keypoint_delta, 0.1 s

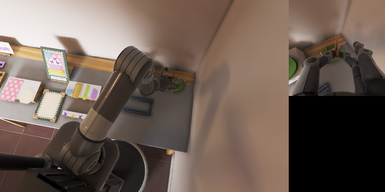R 162 1100 554, 56 67 49, 72 -8 -69, 0, tips 0 -13 175, 30 62 189, 0 8 177, -30 62 186. Base. Camera 1308, 0 93 37, 100 0 0

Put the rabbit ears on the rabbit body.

R542502497476499520481500525t500507497i500501500m500488494
